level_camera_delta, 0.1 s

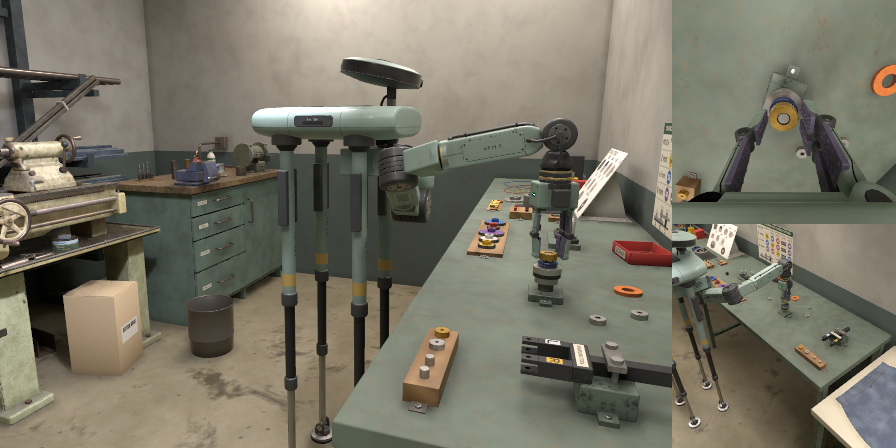R 462 270 1043, 0 100 0, 100 0 -3, 42. Base. Camera 1241, 0 20 98, 100 0 0

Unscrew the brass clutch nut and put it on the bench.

R500500500500561500500 B500500500
